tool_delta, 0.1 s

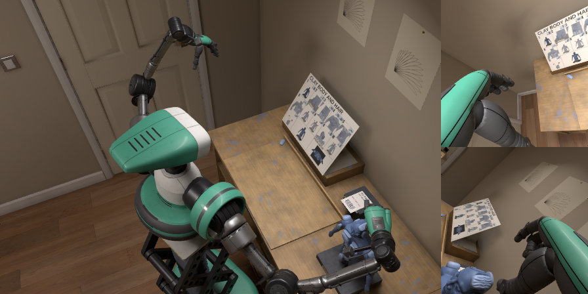R 391 1198 736, 17 79 59, -5 -59 80, 46, tips 15 6 124, 15 89 125, 6 44 74, -10 40 66, -22 39 60. L -147 1004 1391, 0 100 0, -74 0 -68, 96, tips 15 12 123, 21 -106 124, 4 -106 125, -13 -107 122, -28 -104 102. Base. Camera 1633, -6 74 67, 100 9 0

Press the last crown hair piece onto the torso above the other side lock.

R494517508504493523483t500513500i500488500m500500500r500500500l500500499 L500500500 B500500500
